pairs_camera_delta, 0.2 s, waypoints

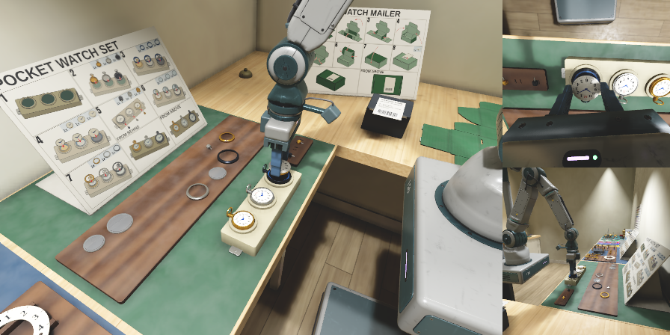R 63 -11 631, -2 77 64, -36 59 -73, 48. Base. Camera 468, 2 -77 -64

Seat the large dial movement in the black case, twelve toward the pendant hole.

position x=+0 y=+8 z=+7 rotation rx=+1.4 ry=-2.2 rz=+2.0 grip=-4 | base forward=+0 left=+0 turn_left=+0.0
